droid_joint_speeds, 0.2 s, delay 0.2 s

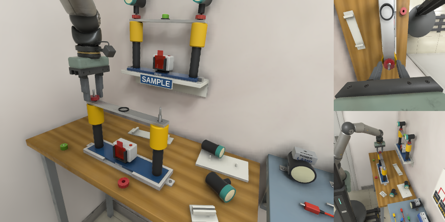R joints 89 24 28 102 -13 57 -58, 230 -457 213, 0 0 -100, -3 100 0, 40. Torso joints 517. Base. Camera -216 -95 394, 41 -83 -38, -88 -46 7

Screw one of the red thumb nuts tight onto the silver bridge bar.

[0.28, 0.09, 0.38, 0.00, -0.21, 0.05, -1.84, 0.64, 0.000, 0.000, 0.000, 0.00]
